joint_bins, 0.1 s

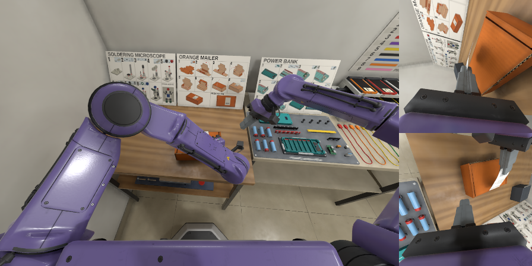R joints 118 54 57 96 -27 -74 47, 529 -190 981, 0 50 -87, -1 87 50, 0. L joints 118 -15 55 102 -72 -121 -96, 479 -16 954, 82 43 -38, -42 0 -91, 0. Torso joints 727. Base. Head 0 52. Camera 125 0 1436, 62 0 -78, 0 -100 0

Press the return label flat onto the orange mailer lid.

121 112 131 119 134 129 129 0 120 128 126 125 124 125 131 0 128 128 128 128 128 128
